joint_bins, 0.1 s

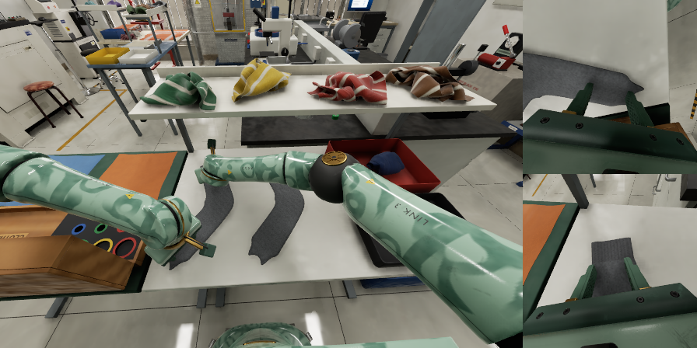R joints 86 -12 -107 54 -152 52 -124, 626 159 23, 63 31 -71, 42 -91 -1, 50. L joints 107 37 -127 135 89 -92 4, 356 202 22, 15 21 -97, -80 60 0, 59. Torso joints 273. Base. Head -3 48. Camera 172 -4 506, 67 -3 -74, -5 -100 0

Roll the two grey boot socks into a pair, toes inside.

127 127 128 126 128 127 128 116 127 128 128 127 127 128 128 136 128 128 128 128 128 128
